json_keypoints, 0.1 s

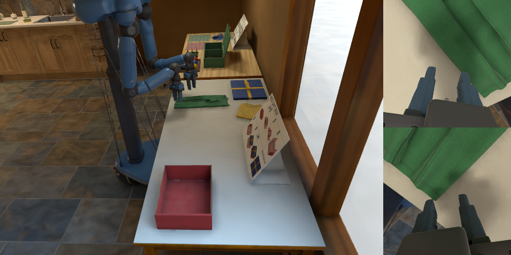R 293 -83 79, 0 0 -100, 82 -57 0, 34. L 382 80 89, 2 0 -100, -73 -69 -2, 34. Base. Camera 528 -1739 974, -8 82 -56, 100 5 -6
{"right": {"points": [293.6, -83.1, 199.1, 271.4, -67.8, 79.1, 315.5, -98.8, 79.1]}, "left": {"points": [379.0, 80.5, 209.1, 362.4, 61.7, 88.7, 401.4, 98.4, 89.6]}, "base": [0.0, 0.0, 0.000]}

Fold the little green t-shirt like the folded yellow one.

{"right": {"points": [288.6, -82.3, 193.7, 264.5, -70.1, 73.8, 312.3, -95.0, 73.7]}, "left": {"points": [350.3, 80.9, 203.7, 328.9, 65.9, 83.6, 373.2, 96.1, 83.9]}, "base": [0.0, -0.1, 0.000]}
